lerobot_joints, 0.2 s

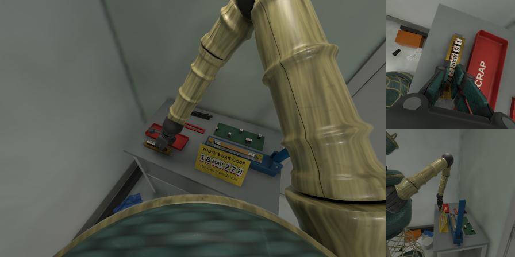R joints 123 -5 33 117 32 12 101, 599 153 56, 20 39 -90, 90 -44 1, 14. Torso joints 686. Base. Head -2 49. Camera 128 -4 731, 65 -3 -76, -4 -100 0
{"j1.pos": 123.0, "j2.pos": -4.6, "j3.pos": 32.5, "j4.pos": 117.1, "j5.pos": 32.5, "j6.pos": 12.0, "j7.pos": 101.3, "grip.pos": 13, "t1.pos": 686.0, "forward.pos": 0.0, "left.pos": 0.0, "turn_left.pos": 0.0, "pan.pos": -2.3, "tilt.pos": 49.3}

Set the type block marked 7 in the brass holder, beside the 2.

{"j1.pos": 122.9, "j2.pos": -4.6, "j3.pos": 32.4, "j4.pos": 117.0, "j5.pos": 32.6, "j6.pos": 12.1, "j7.pos": 101.2, "grip.pos": 9, "t1.pos": 685.3, "forward.pos": 0.0, "left.pos": 0.0, "turn_left.pos": 0.0, "pan.pos": -2.2, "tilt.pos": 49.3}
